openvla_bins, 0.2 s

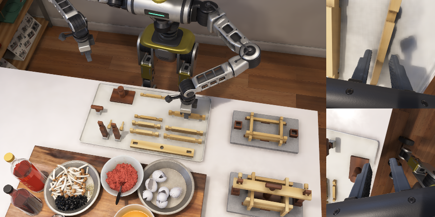R -344 -245 1568, 4 51 86, -26 -82 50, 32. L 112 21 1598, 5 51 86, 19 -85 49, 31. Base. Camera 1432, -4 -51 -86

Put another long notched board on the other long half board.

128 128 128 128 128 128 74 128 132 134 128 128 128 72 128 128 128
